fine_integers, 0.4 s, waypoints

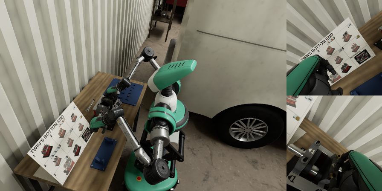R 449 -38 183, -1 -1 -100, 100 -5 -1, 9, tips 17 29 106, 18 63 107, 7 44 66, -10 41 58, -22 40 53. L 381 340 282, 0 1 -100, -100 1 0, 22, tips 15 -21 124, 15 -72 125, 6 -43 74, -10 -40 66, -21 -39 60. Base. Camera 96 935 1112, 9 -77 -63, -96 -23 14
44935,-3810,18315,22715,21647,-238,905,1665,2927,10598,1787,6267,10748,681,4397,6602,-982,4148,5827,-2169,4032,5321,38055,33985,28182,-22065,22342,115,2219,1535,-2074,12378,1530,-7250,12516,623,-4338,7407,-999,-3981,6602,-2127,-3882,5985,0,0,0

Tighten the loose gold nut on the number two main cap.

45091,-3642,18303,12386,28894,-159,855,1745,3000,10581,1765,6304,10751,580,4388,7389,-977,4080,6381,-2073,3948,5612,38043,33997,28235,-22064,22335,134,2224,1546,-2071,12380,1516,-7291,12514,599,-4358,7343,-1005,-3972,6596,-2101,-3879,5987,25,12,3
